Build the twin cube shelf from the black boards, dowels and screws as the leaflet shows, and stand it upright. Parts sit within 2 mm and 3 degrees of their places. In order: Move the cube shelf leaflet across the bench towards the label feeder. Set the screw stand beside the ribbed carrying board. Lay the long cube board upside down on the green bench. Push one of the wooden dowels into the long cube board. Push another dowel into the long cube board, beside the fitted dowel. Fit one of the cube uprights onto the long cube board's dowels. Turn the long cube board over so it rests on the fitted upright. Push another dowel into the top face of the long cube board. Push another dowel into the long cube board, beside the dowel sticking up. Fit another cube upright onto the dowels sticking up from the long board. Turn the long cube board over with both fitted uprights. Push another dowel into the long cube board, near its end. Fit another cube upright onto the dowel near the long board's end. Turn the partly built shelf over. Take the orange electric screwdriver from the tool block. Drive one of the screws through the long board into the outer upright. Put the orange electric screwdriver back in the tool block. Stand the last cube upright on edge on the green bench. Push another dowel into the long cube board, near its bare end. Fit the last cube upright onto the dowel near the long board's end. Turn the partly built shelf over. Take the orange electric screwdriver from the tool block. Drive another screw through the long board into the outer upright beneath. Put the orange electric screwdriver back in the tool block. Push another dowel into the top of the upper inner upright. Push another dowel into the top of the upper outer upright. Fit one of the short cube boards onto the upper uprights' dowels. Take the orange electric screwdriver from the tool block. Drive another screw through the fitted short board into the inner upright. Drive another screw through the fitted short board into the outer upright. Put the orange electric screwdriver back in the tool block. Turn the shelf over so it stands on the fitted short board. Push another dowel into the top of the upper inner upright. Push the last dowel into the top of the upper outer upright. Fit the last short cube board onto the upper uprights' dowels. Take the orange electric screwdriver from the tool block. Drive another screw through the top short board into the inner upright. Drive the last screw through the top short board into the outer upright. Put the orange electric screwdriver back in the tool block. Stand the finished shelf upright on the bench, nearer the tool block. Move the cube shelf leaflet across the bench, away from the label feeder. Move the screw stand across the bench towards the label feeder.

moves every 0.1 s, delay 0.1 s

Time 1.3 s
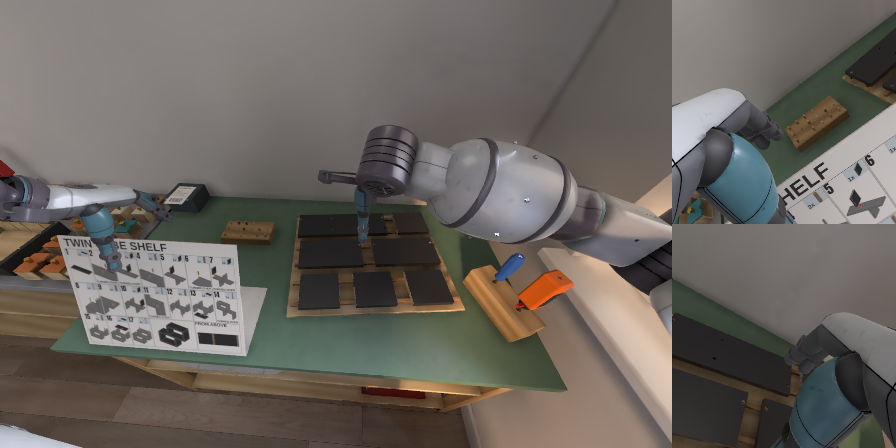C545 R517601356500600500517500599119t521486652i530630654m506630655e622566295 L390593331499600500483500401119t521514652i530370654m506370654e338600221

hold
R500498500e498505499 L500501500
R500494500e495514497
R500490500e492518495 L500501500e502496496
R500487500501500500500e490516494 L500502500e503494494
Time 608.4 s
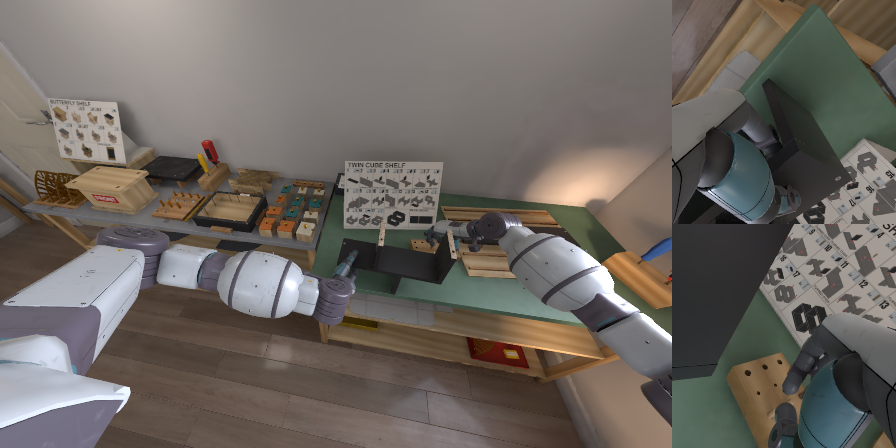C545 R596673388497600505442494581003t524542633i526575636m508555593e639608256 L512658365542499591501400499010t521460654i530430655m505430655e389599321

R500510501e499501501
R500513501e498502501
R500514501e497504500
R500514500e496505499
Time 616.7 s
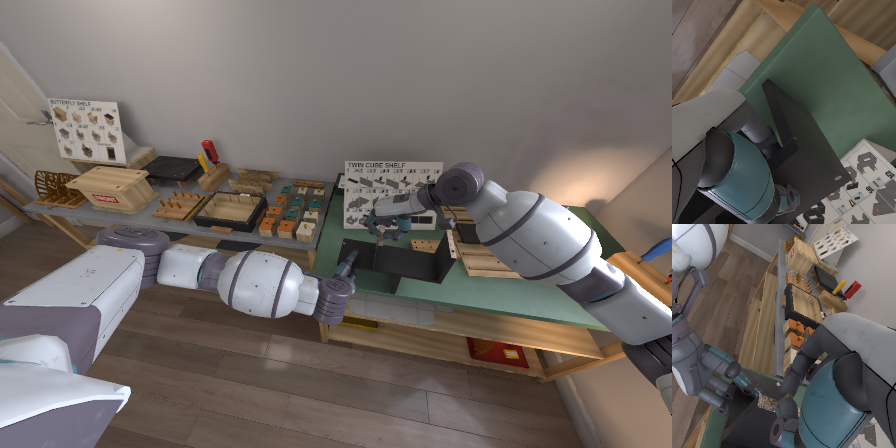C545 R531623359491600504410490542000t525547633i528569635m508556579e636600270 L513659365542500591500400499009t522459654i531430655m507430655e389599321

R500510500 Li496521490m500515492
R500511500 L499499500500500500500
R500511500
R500512500 Li498523490
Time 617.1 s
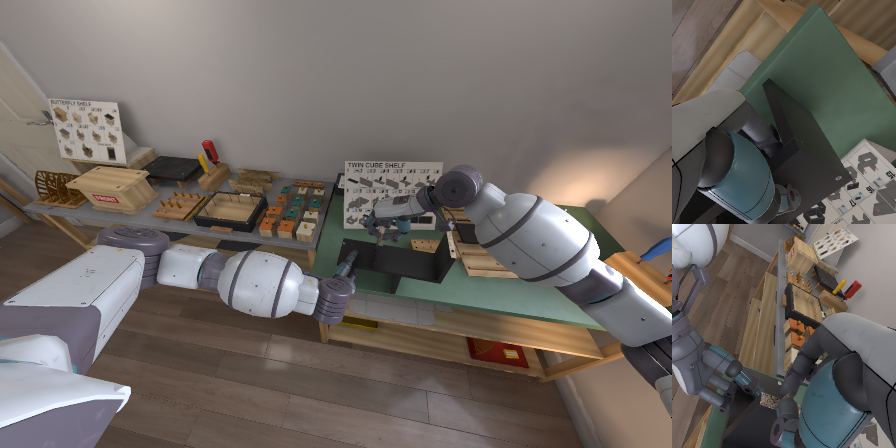C545 R531625359491600504410490542000t524547632i528569635m508556579e636601270 L512659365542500591500400500009t521459654i530430654m507430655e389599322

R500512500t503519490i503482489
hold
Lt504464486i504524489
R500505500 L501499500
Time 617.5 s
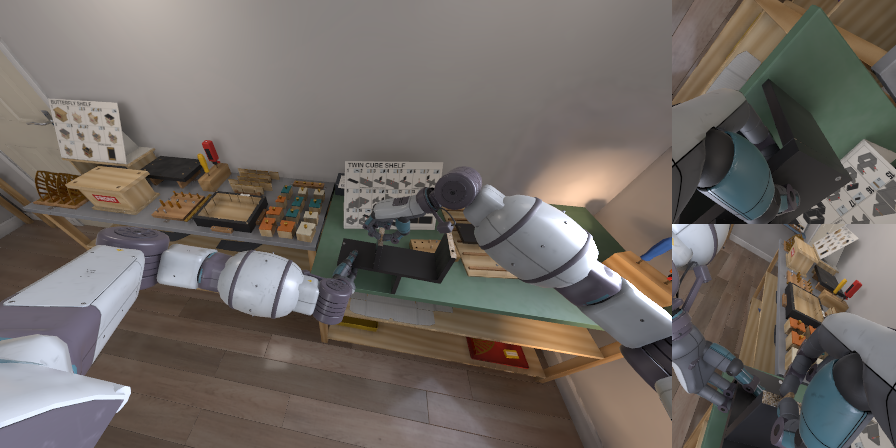C545 R531626359491600504410490542000t524547632i528569635m508556579e636602270 L512659365541500591501400499008t521459654i525431654m507430655e389599322

R500502500
R499500501 Li496520491
R499498500
R500498500
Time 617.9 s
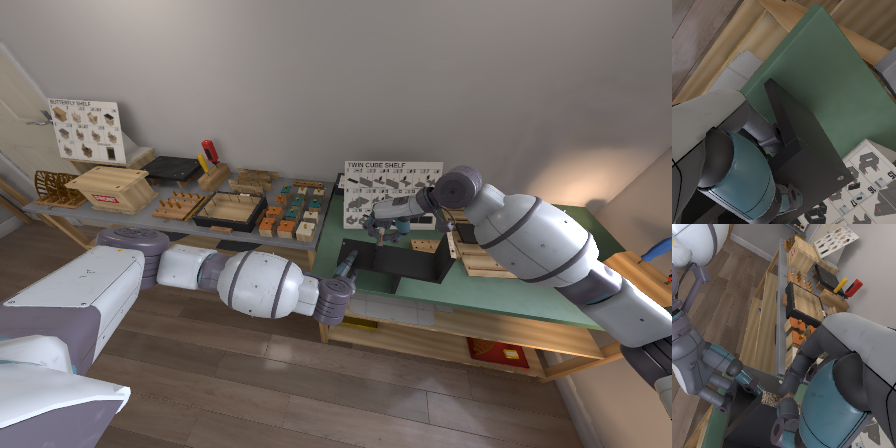C545 R531625359491600504410491542000t524547633i528569635m508556579e636601270 L513659365542500591500400500008t523460654i534431654m507430655e389599321

R500498500
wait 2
Rt502515492i502486492
Rt501505498i501495498
Rt500499500i501500500 L500501499
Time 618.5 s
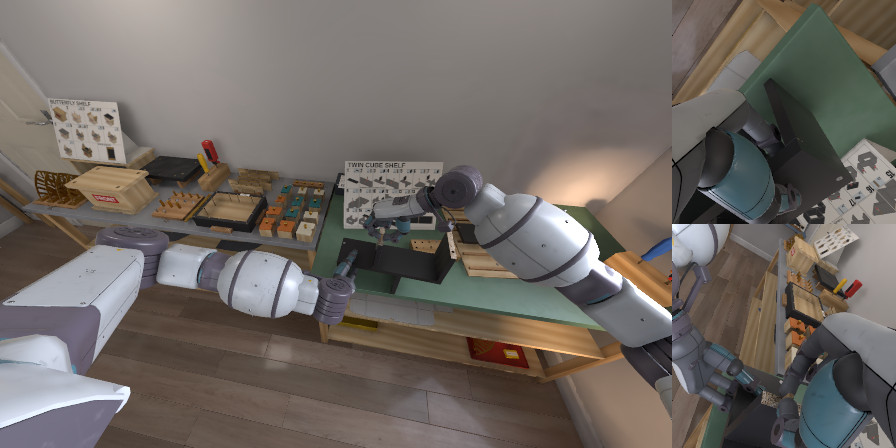C545 R531625359491600504410490542000t524547633i528569635m508556579e636601270 L512658365542500591500400499008t522459654i532431655m507430655e389598321

Ri500501500
Rt500499500
Ri499501499
Rt500497499i500503499
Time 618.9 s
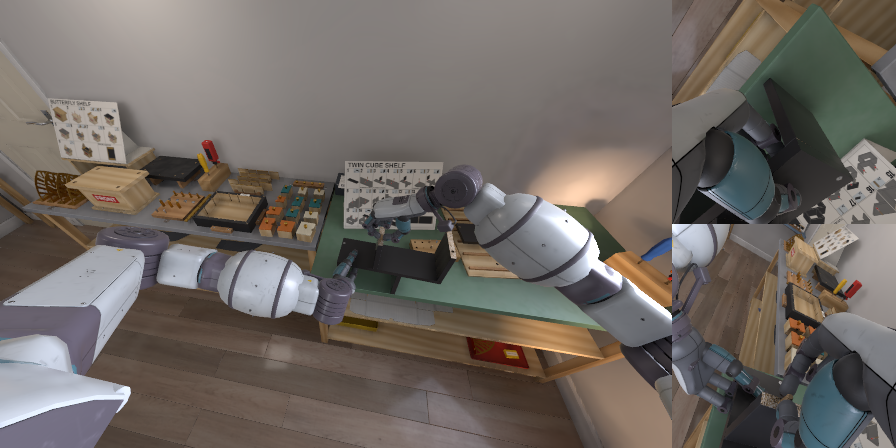C545 R531625359491600504410490542000t524545634i528571636m508556579e636601270 L512659365542500591500400499008t522459654i532431654m507430655e389599321

Rt500496499i500504499 Lt503464485i497521490
hold
Rt500499500i499502500m500499505
Rm500498509
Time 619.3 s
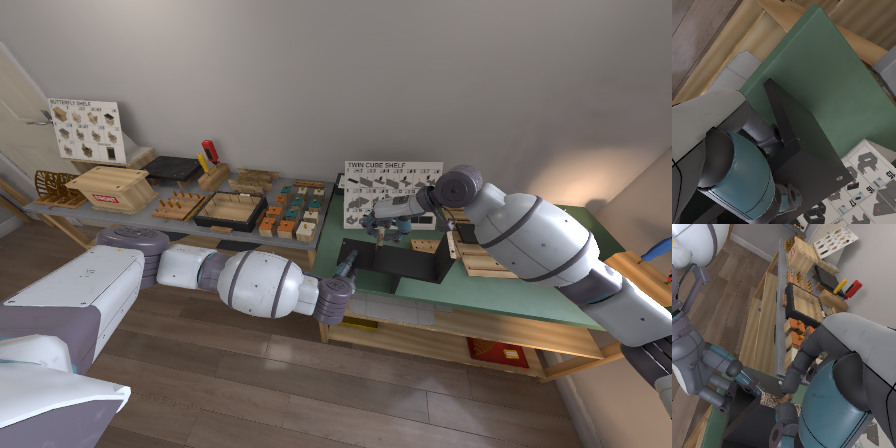C545 R531625359491600504410490542003t524542633i528574635m508556579e636601270 L512659365542500591500400500008t523459654i533431654m507430655e389599321

Ri499500501m500498509
R500500500m500500508
R500497500m500500506
R500493500
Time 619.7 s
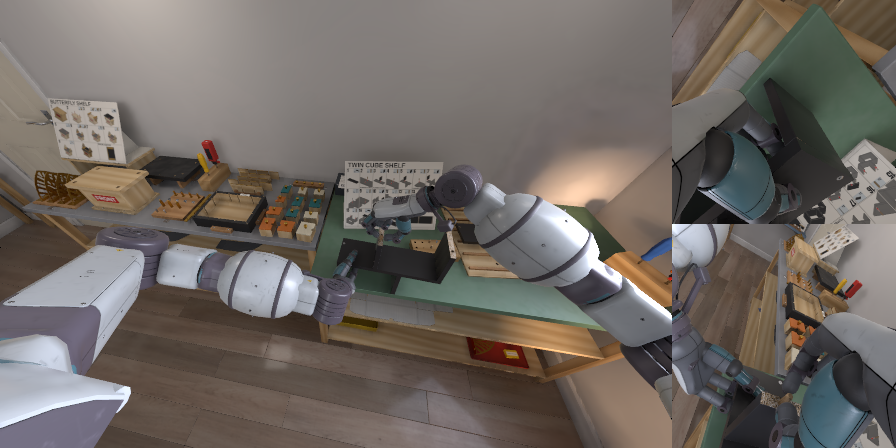C545 R531625359491600504410490542002t524542633i527575635m508554588e636601270 L512659365542500591500400500008t523459654i533431654m507430655e389599321

R500490500m500500502
R500490500
R500494499
R500497499 Lt504464486
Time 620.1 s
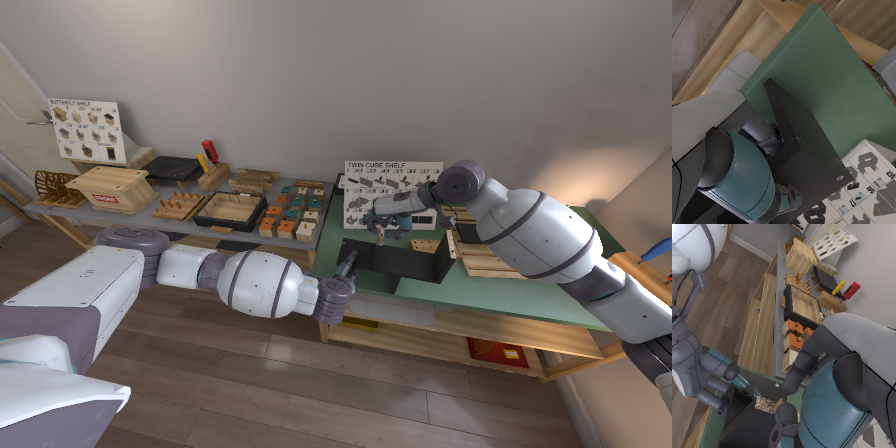C545 R531621359491600504410490542002t524542633i527575636m508554592e636600271 L512659365542500591500400500008t523459654i533431654m507430655e389599321

hold
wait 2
Rt500501501i500498500 Lt504461483i495524489m500516492
Rt500505500i500495500 Lt505458481i495525488
Ri500495500
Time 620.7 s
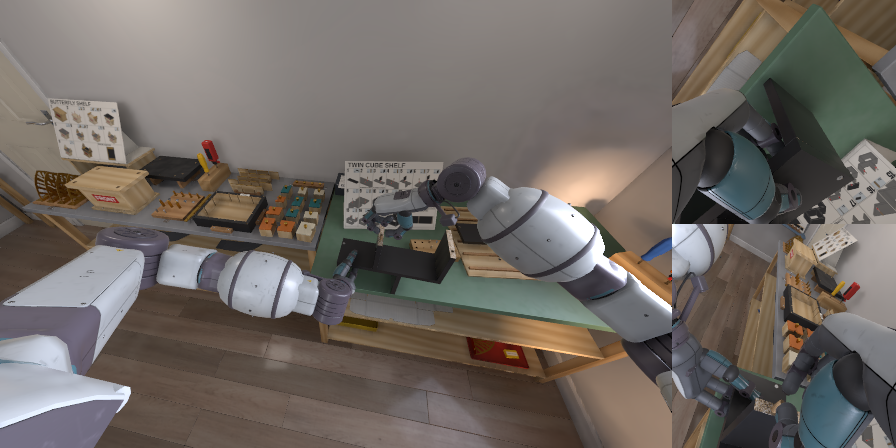C545 R531621359491600504410490542002t524542633i527575636m508554592e636600271 L512659365542500591500400500008t523459654i534431654m507430655e389599321

Rt500505500i500495500
Ri501495500
Rt501503500i501495500
Rt500504500
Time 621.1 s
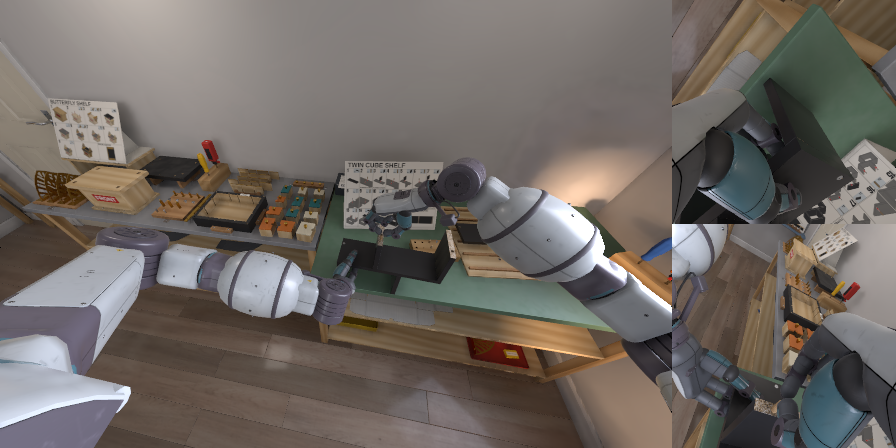C545 R531621359491600504410490542000t524547633i527569636m508554592e636600271 L512659365542500591500400500008t523459654i534431654m507430655e389599321

Rt500502499i500497499
Rt502509495i502490494m500500498
R500502500t501506497i501493496m500499496 Li495526487
R500504500t500501499i500498499
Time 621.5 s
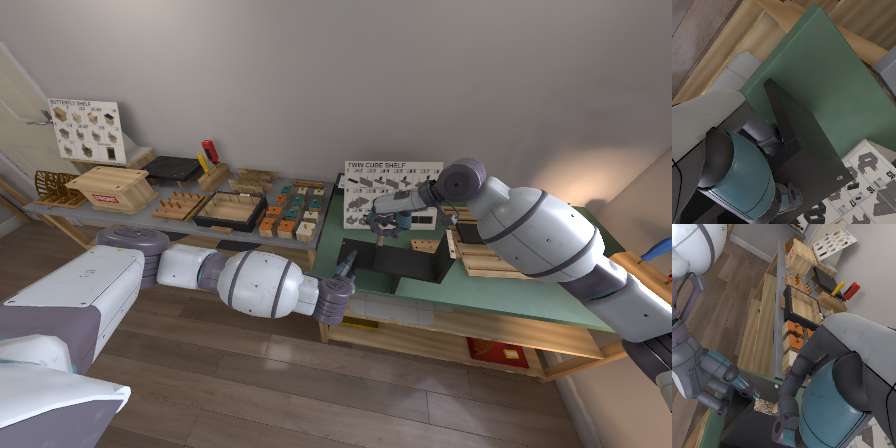C545 R531621359491600504410490542000t524550633i529565635m509554591e636600271 L512659365542500591500400500008t523459654i533431654m507430655e389599321

R500507500m500500496
R500510500t500501499i500499499m500500496
R501514500t501505498i501496498
R501517500t503514493i503488493m500501498
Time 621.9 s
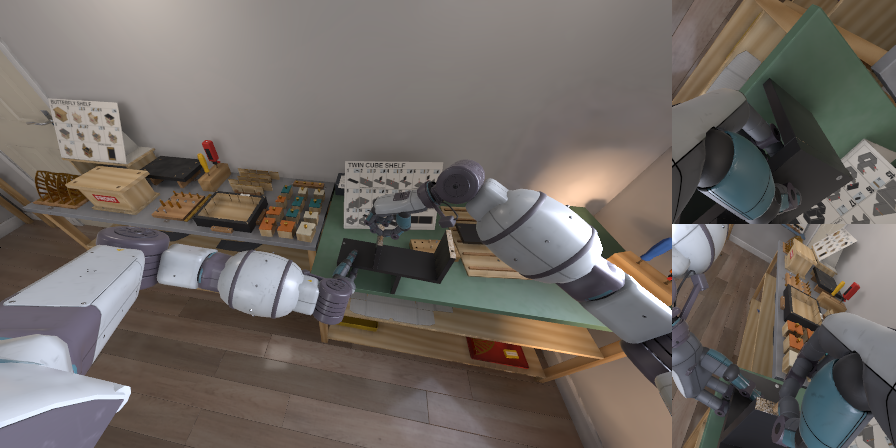C545 R531622360491599504410490542000t524549632i528565634m509554586e636600271 L512659366542500591500400499008t523459654i532430654m507430655e389599322

R501520500t504522488i504480488m500501497
R501521500t504523488i504479488m500500497
R500522500m500500496
R500524500m500500497
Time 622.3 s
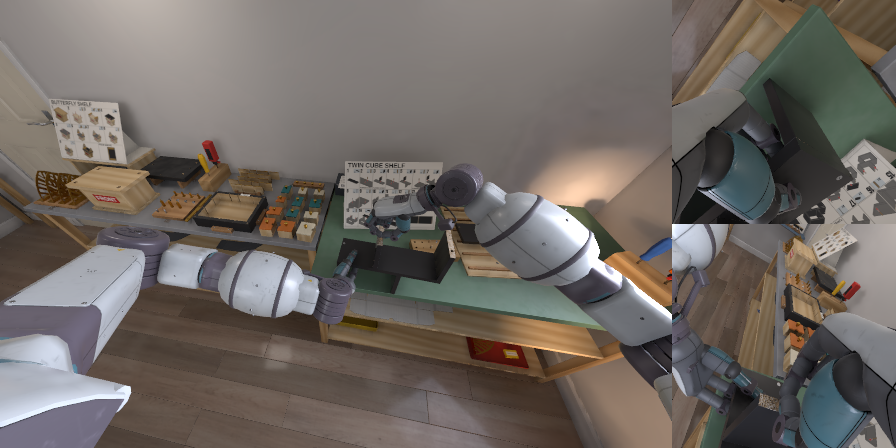C545 R531624360491599504410490542000t524550631i529564632m509554583e636601271 L512659366542500591500400499008t523459654i532431654m507430655e389599322

R500524500t504522489m500501497
R500524500m500501498
R500524500 Lt507458481
R500524500m500501499
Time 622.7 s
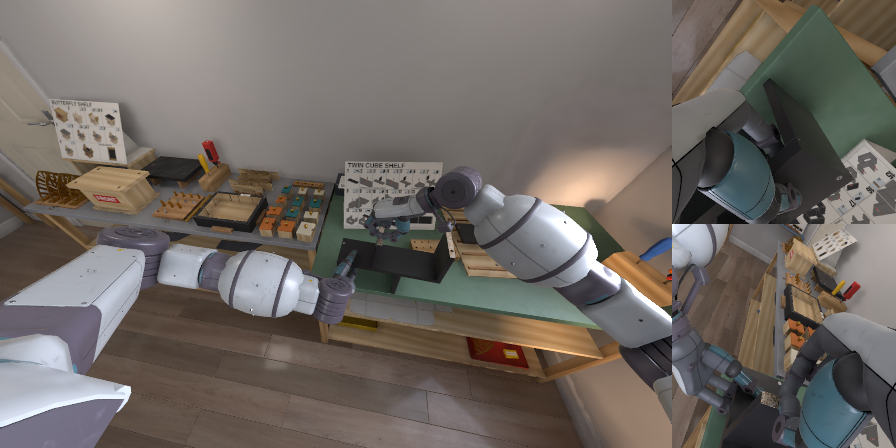C545 R531625360490599505410489542000t524550630i529564632m509555579e636602271 L512659366541500591500400499008t523459654i532431654m507430655e389599322

hold
R500524501
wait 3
R501519500t504519491i503482491m500499501 Lt505463485i497523490m500514493
R501514500t502509497i501493498m500499506e501500499 Lt505470489i497519492m500512494
R500508501t501496501i499506502m500500507 Lt504473491i498516493m500511495
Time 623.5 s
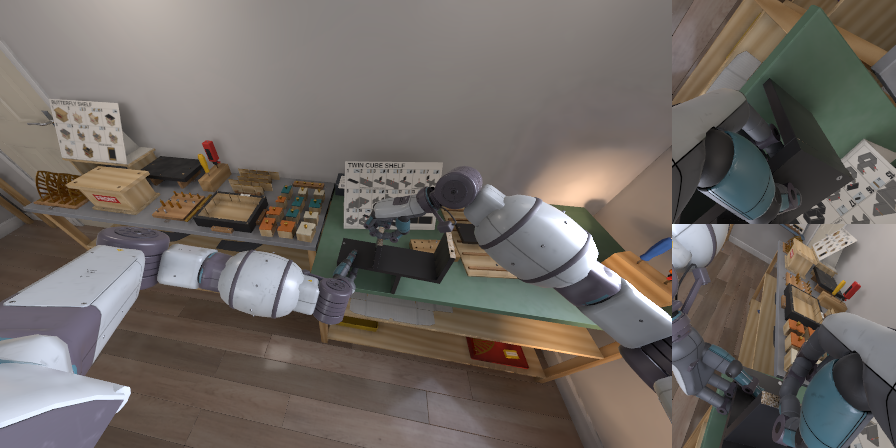C545 R531625360490599504410489542000t524550630i529564632m509556579e636602270 L512659366542500591501400499008t523459654i531431654m506430655e389599322

R500501501t500491503i498511504m500498510 Lt504476492i499514494m500510495
R500493500t500490504i498511504m500499509 Lt504478493i500513495m500509496
R500485500t500490504i498509503 Lt504479493i499512495m500508496
R500479500t500497501i499503501 Lt504480494i499511496
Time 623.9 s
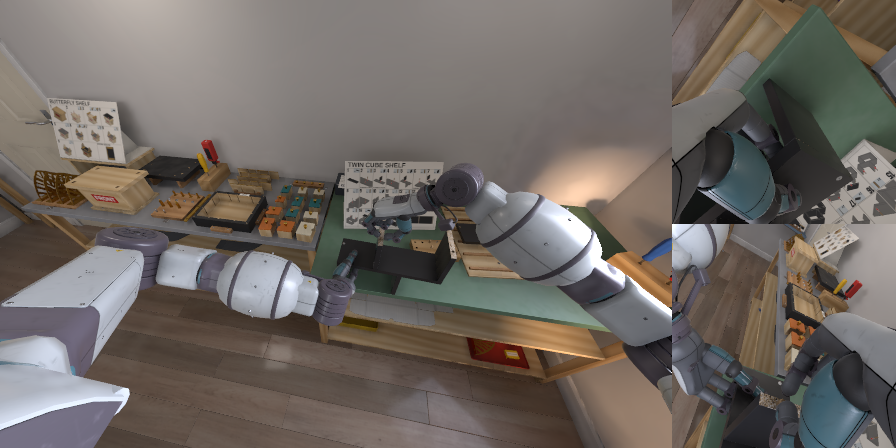C545 R531623358491600504410491542002t524542633i527574635m509554591e636600270 L512658364542500591501400499009t523460654i530430654m506430655e389599321

R500478500 Lt504481494
R500487500t500502499 Lt504482495
Rt500501500 Li500511496
Rt500501500 Lt504483495
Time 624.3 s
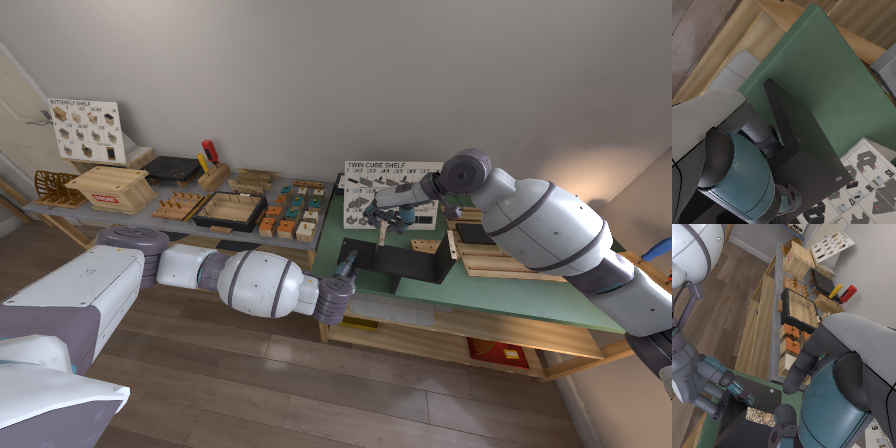C545 R531615359491600504410490542004t524541633i526576636m509554592e637597272 L512658365542499591501400499010t522460654i529430654m505430655e389598321

Li500510496m501508497
R500502499
Lt503483495
R500503499
R500504499
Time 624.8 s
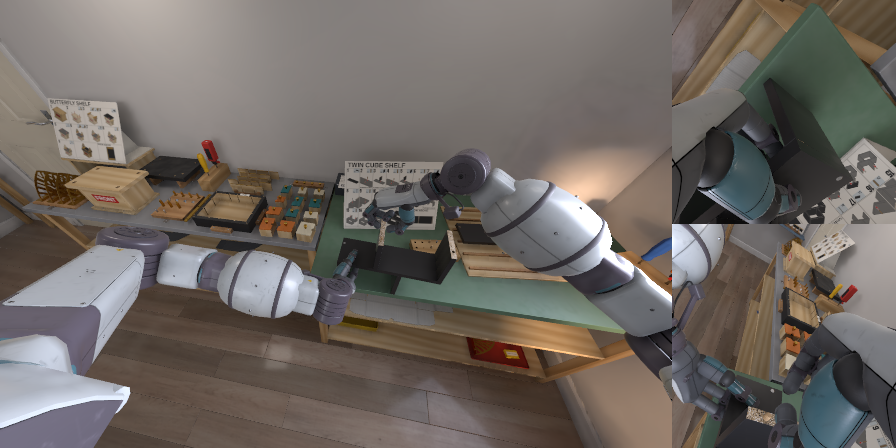C545 R531615359491600504410490542004t524541633i526576636m509554592e637597272 L512658365542499591500400499010t522460654i530430654m506430655e389598321

hold
hold
hold
R501497500
R504492501
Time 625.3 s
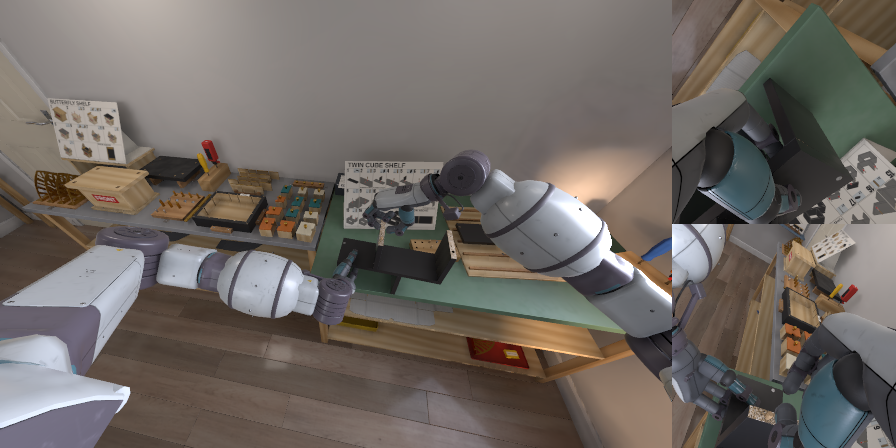C545 R531616359491600504410490542004t524541633i526576636m509554592e637598272 L512658365542500591500400499010t522460654i530430654m506430655e389598321

R511485504500502500500
R520481507500504499500
R531478510500505499500
R540478513499506500500
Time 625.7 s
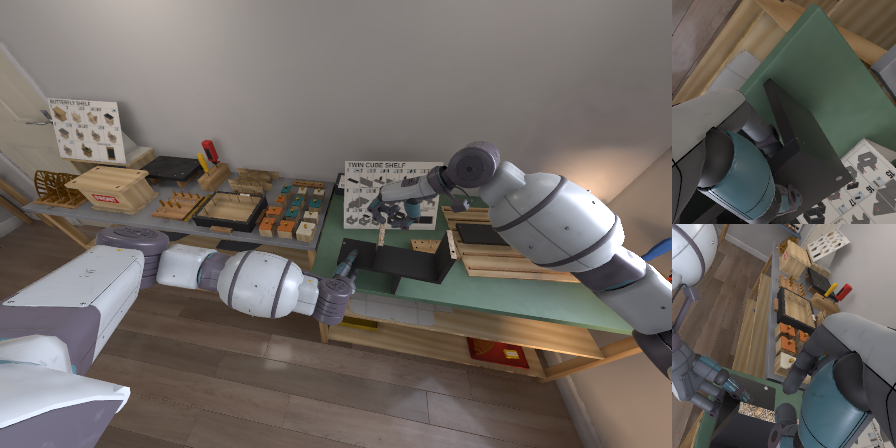C545 R537609361492600505411491545004t524541633i526576636m509554592e640593271 L512658365542500591500400499010t522460654i530430654m506430655e389598321

R546482515499508500500
R549487516499509499500
R549495516499508499500
R550502516500508499500e513490483
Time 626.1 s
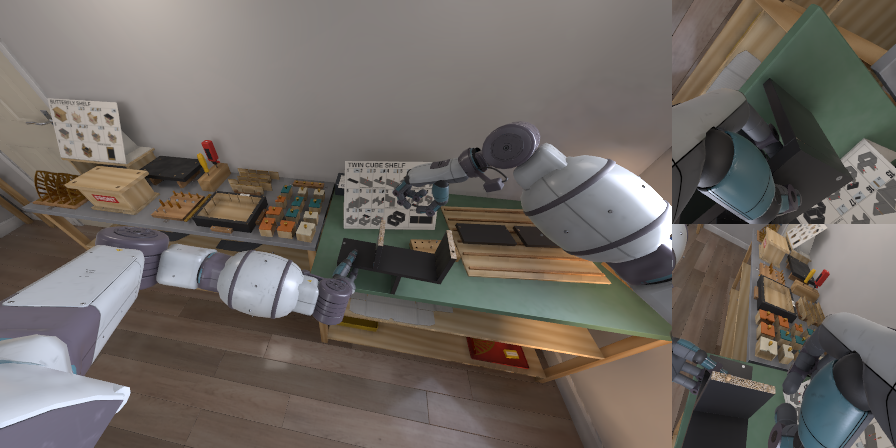C545 R553603366493600504416492553004t524541633i526576636m509554592e644589268 L512658365542500591500400499010t522460654i530430654m506430655e389598321

R548511516500508499500e512493482
R547517515500508499500
R544526514500508499500
R541530514500508499500
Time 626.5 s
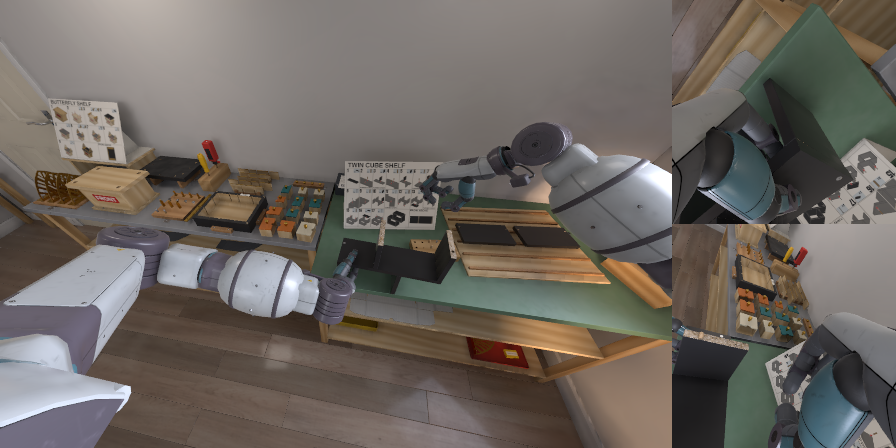C545 R573606373494600504422492562004t524541633i526576636m509554592e649586261 L512659365542500591500400499010t523460654i530430654m506430655e389599322

R538535512500507499500
R536537512500506499500
R534541511500506499500
R532543511500506499500
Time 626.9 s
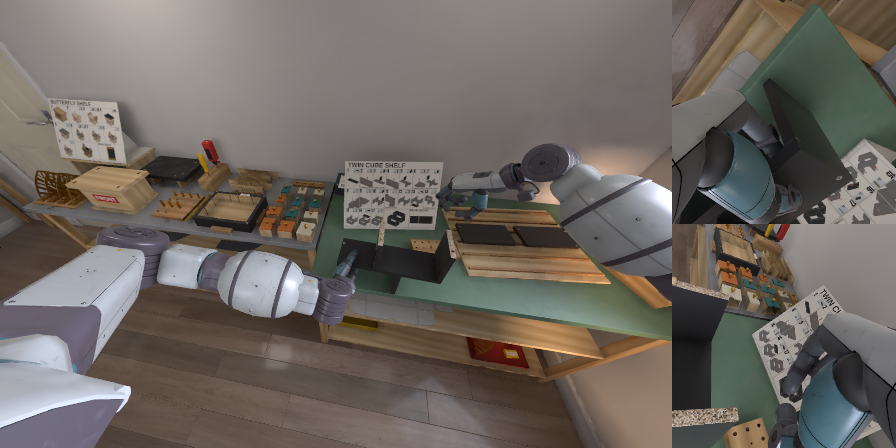C545 R591621379495600504430493571004t524541633i526576636m509554592e650590255 L512659365542500591500400499010t523460654i530430654m506430655e389599321

R531545510501505499500
R530546509501505499500e498510494
R529546509500505499500
R528546509500505499500
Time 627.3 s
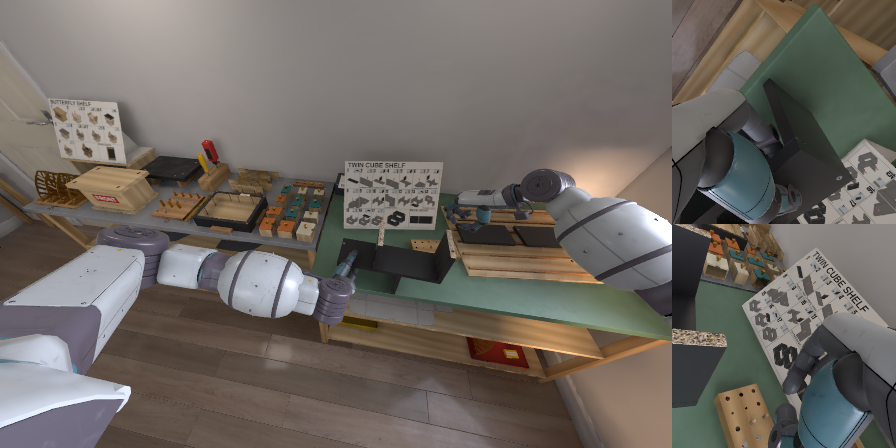C545 R603637383496600505434494575004t524541633i526576636m509554592e649593253 L512659365542500591500400499010t523460654i530430654m506430655e389599321

R526547509501505500500
R525547508501505499500
R521547506500504499500 Lt501483495i499510497
R516543505500503499500
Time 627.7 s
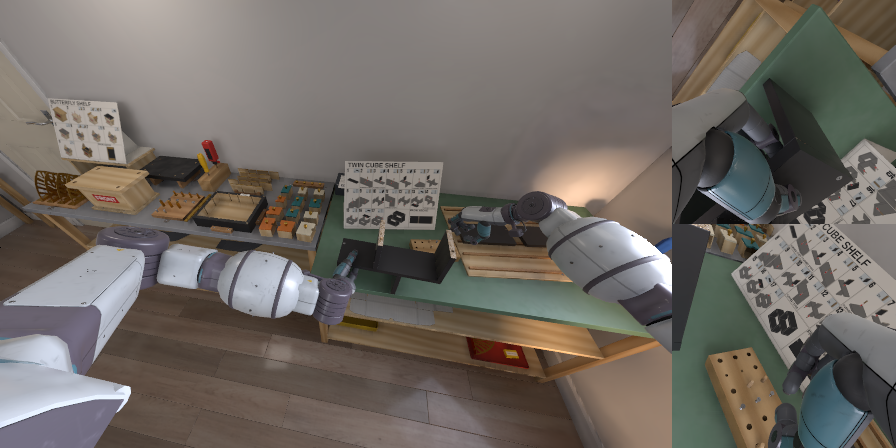C545 R615659387496600505440494580004t524541633i526576636m509554592e645601254 L512659365542500591501400499010t523460654i530430654m506430655e389599321

R509537503
R504527502
R501515501e498503501
R500508500
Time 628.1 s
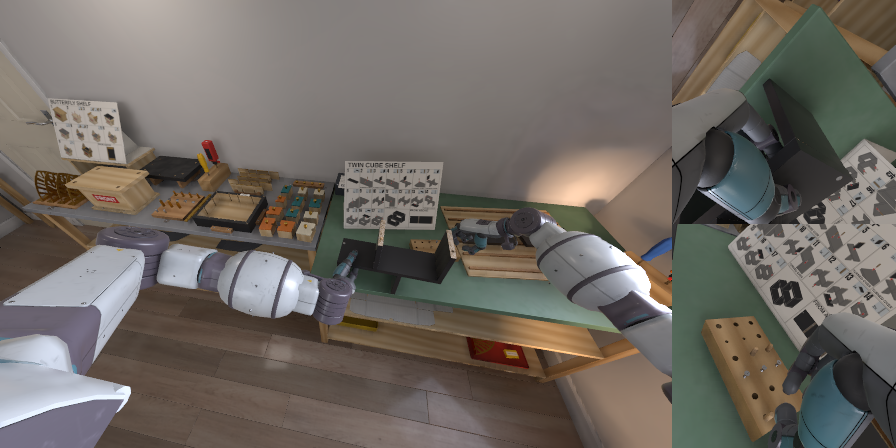C545 R619672388497600504442494581004t524541633i526576636m509554592e642605255 L512659365542500591500400499010t522460654i530430655m506430655e389599321

hold
hold
hold
hold
hold
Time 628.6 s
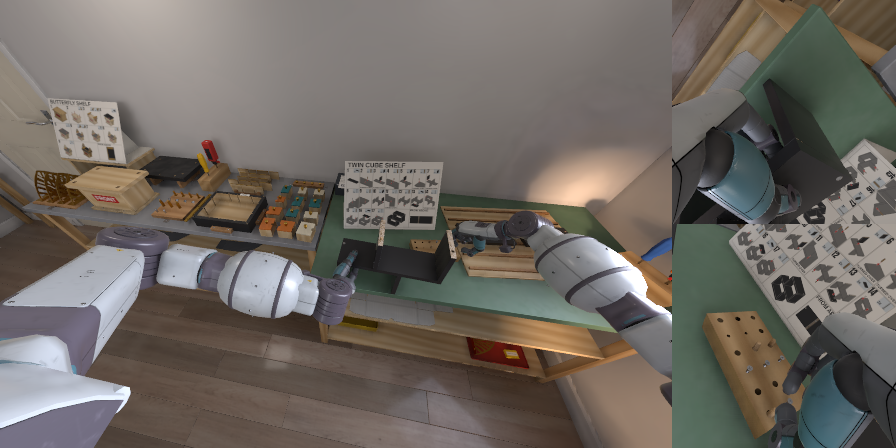C545 R619673388497600505442494581004t524541633i526576636m509554592e642605255 L512659365542500591500400499010t522460654i530430655m506430655e389599321

R500499500
R500498500
hold
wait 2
R499503501
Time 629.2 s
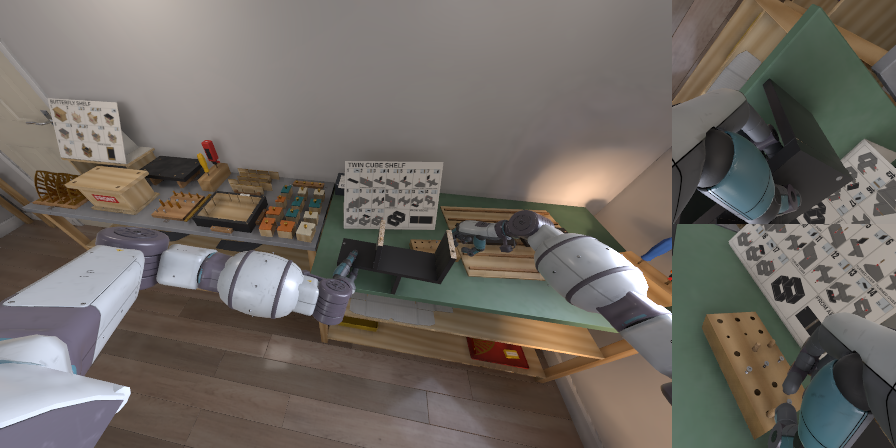C545 R619673388497600505442494581004t524541633i526576636m509554592e642604255 L512659365542500591500400499010t522460654i530430655m506430655e389599321

R499506501
R499510500
R500513500501501500500
R500515500
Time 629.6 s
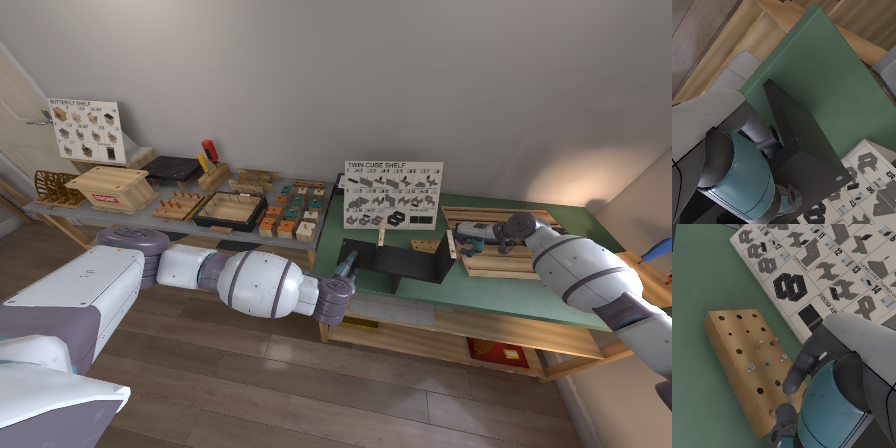C545 R619676388497600505442494581004t524541633i526576636m509554592e642605255 L512659365542500591500400500010t522460654i530430655m506430655e389599321

R501514500
R500510500
R500508500
R500505500
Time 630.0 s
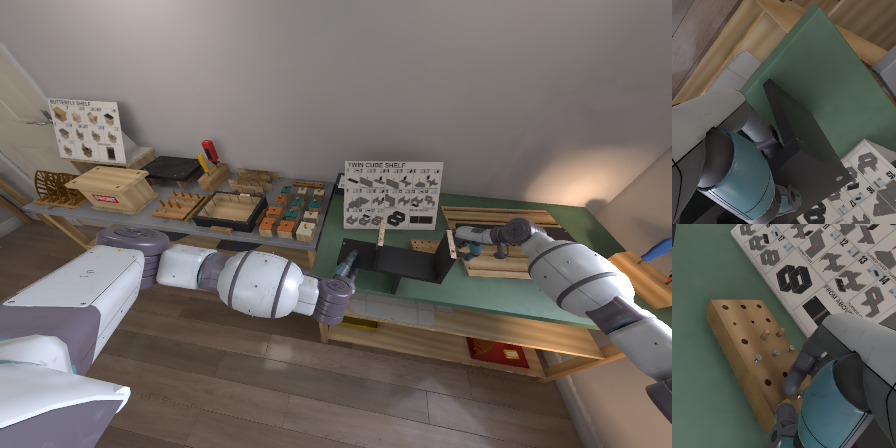C545 R619681388497600506442494582004t524541633i526576636m509554592e640608255 L512659365542500591500400500010t522460654i530430655m506430655e389599321

hold
hold
Ri500499500
hold
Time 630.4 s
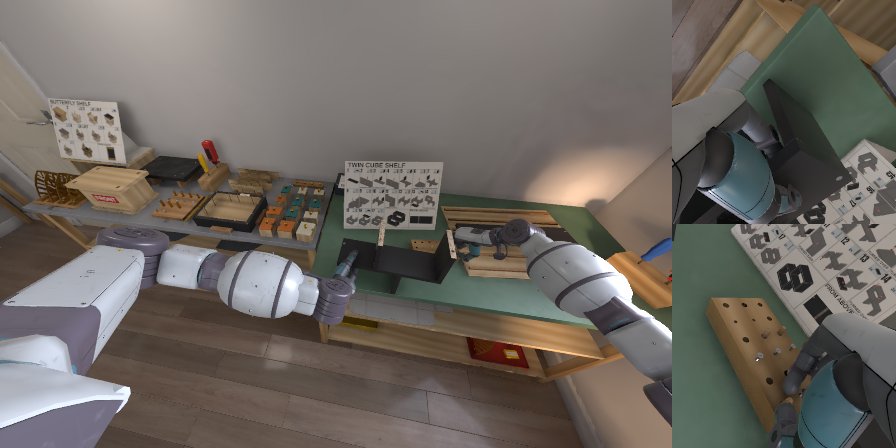C545 R619681388497600506443494582003t524541633i526576636m509554592e640608256 L512659365542500591500400499010t522460654i530430655m506430655e389599321

Rt500501500i500498500
Rt500504500i501495500
Ri501495500
Rt500504500i501495500
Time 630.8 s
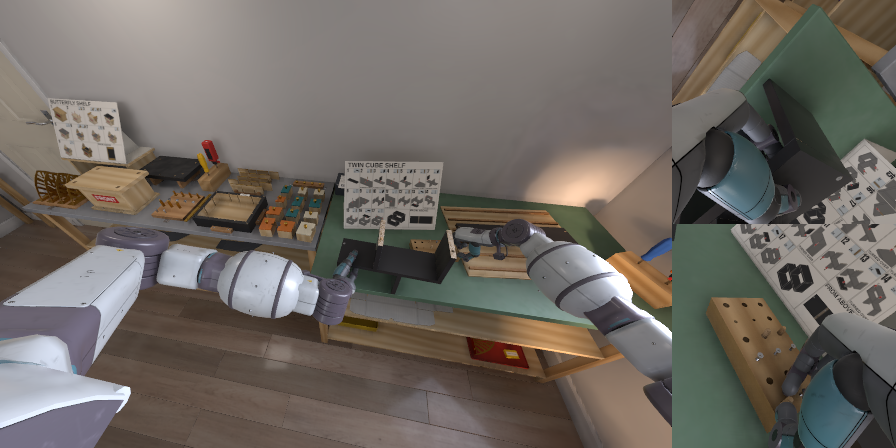C545 R619682388497600506443494582000t524543633i527573636m509554592e640608255 L512659365542500591500400499010t522460654i530430655m506430655e389599321

Rt500503500i500500499
Rt500500499i500498499
Rt500502498i500496498m500500497
Rt501504497i501494497m500499496
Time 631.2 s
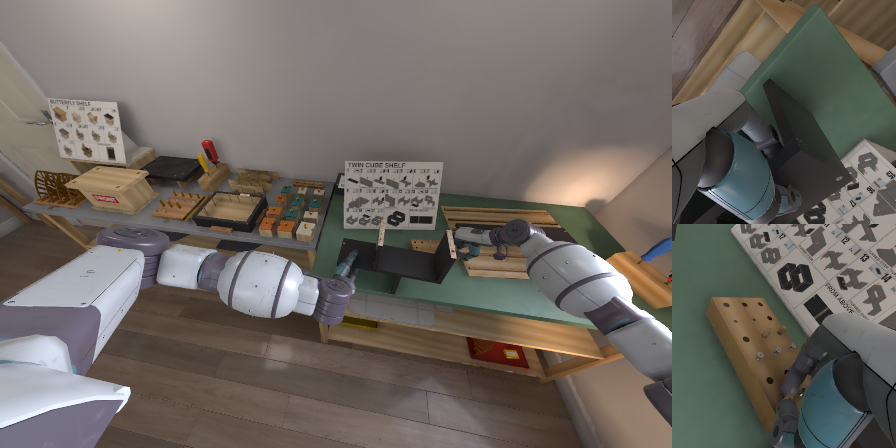C545 R619682388497600506443494582000t524545633i527571635m509554592e640608255 L512659365542500591500400499010t522460654i530430655m506430655e389599321

Rt501504498i501495498
Rt501505498i501495498m500500496
Rm500500496
Rm500500496
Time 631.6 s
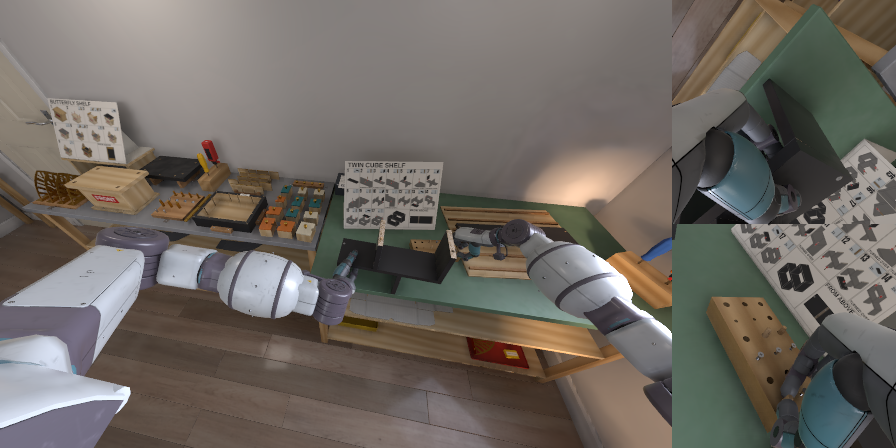C545 R619682388497600506442494582000t524546632i528569634m509554587e639608255 L512659365542500591500400499010t522460654i530430655m506430655e389599321

Rm500500496
hold
Rt501506498m500500496
R500499500
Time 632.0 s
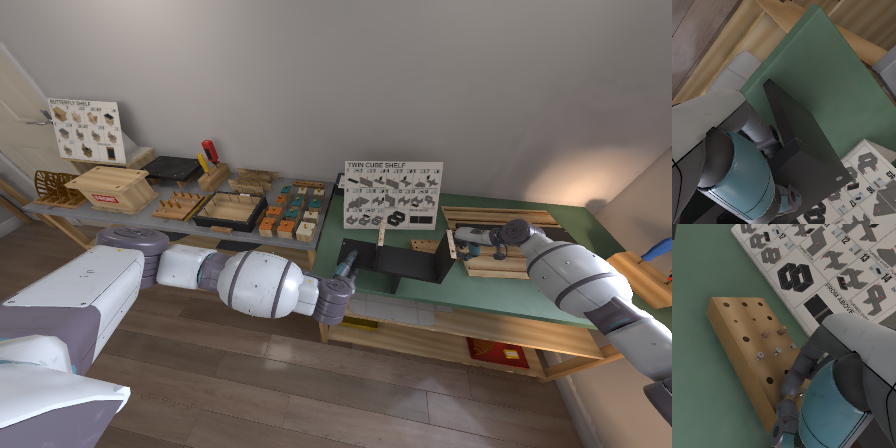C545 R619682388497600506442494582000t524545632i528569634m509554583e639608255 L512659365542500591500400499010t522460654i530430655m506430655e389599321

R500498500m500501497
R500495500
R500493500
R500490500m500501499
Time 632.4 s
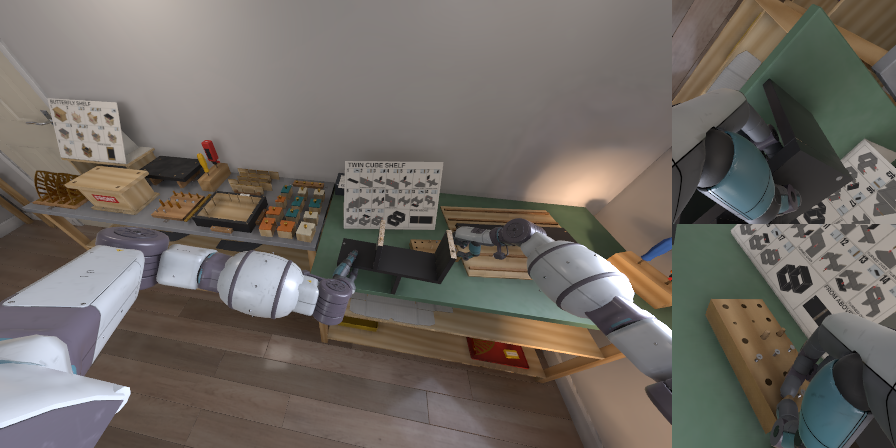C545 R619680388497600506442494582000t524546633i528569635m509555579e640608255 L512659365542500591500400499010t522460654i530430655m506430655e389599321

R500488500
R499482499
R498477498500499500500
R495471494500497500500
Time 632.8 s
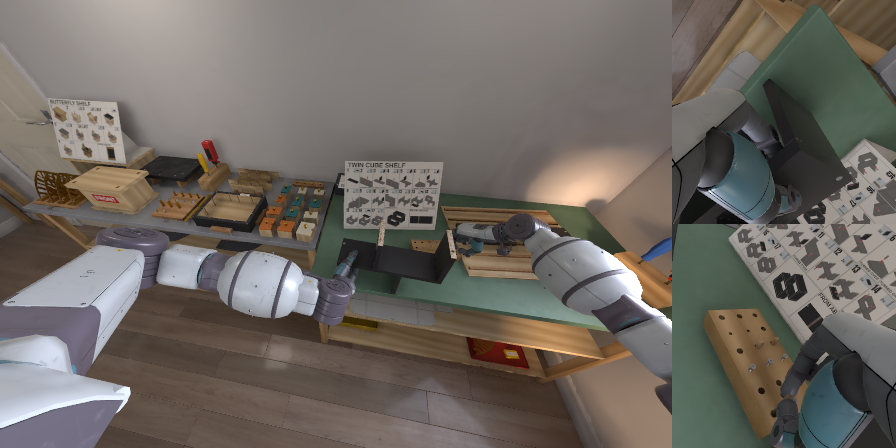C545 R618673388497600506442494581000t524546633i528569635m509555579e642605254 L512659365542500591500400499010t522460654i530430655m506430655e389599321

R490467489500496500500
R485463484500494501500e515483489 Lt500483495
R482460481500493501500
R481458479499492501500
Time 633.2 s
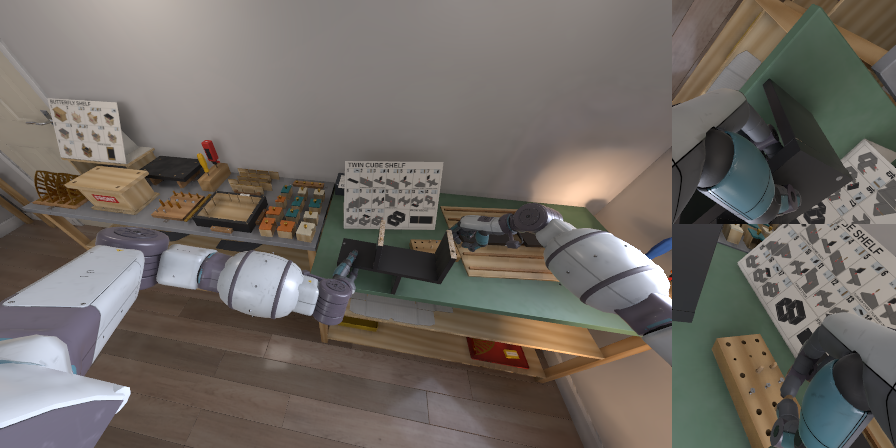C545 R613658382497600506436493577000t524546633i528569635m509555579e648599249 L512659365542500591500400499010t522460654i530430655m506430655e389599321

R480457479499492501500
R481455480500492501500
R481454480500492501500
R482455481499493502500
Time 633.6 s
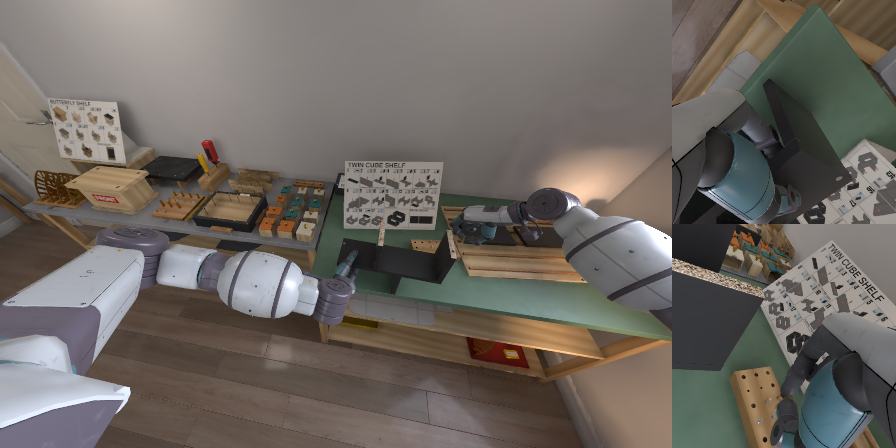C545 R605640373496600507428493569000t524546633i528569635m509555579e653592245 L512659365542500591500400499010t522460654i530430655m506430655e389599321

R482455481499493502500
R481456481499492501500
R480456480500492501500e507483498
R479460478500492501500e507484497
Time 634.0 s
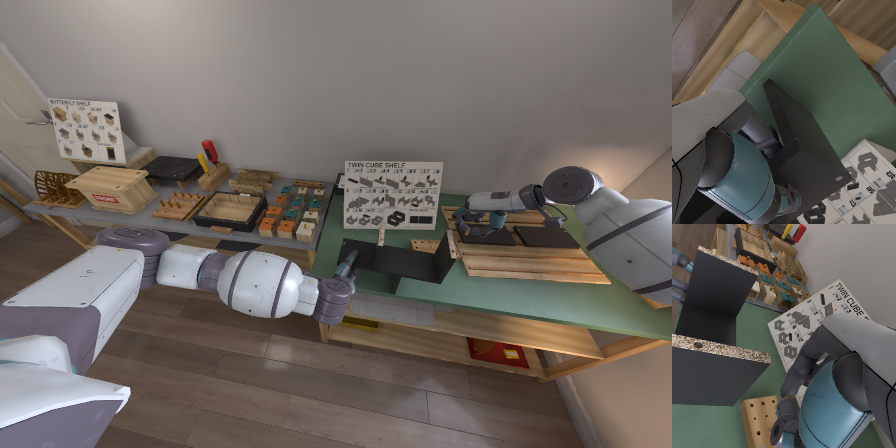C545 R598624366495600506422492562000t524546633i528569635m509555579e655588244 L512659365542500591500400499010t522460654i530430655m506430655e389599321

R477464476499491501500e506487497
R475474473499489502500
R472482472500489502500
R474495473499490501500
